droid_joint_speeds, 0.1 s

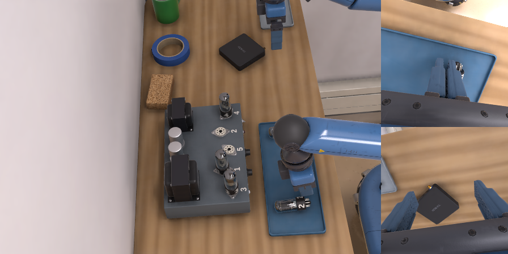R joints 10 15 99 0 -114 -10, 508 -289 117, 0 0 -100, 0 100 0, 94. L joints -6 14 86 1 -111 8, 485 171 48, -17 0 -99, -4 100 0, 7. Torso joints 723. Camera 635 886 1217, 8 -62 -78, -99 2 -11

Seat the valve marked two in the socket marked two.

[0.00, 0.01, -0.02, 0.00, 0.01, 0.00, 0.00, 0.08, 0.20, -0.18, 0.04, -0.17, 0.02, 0.55, 0.000]
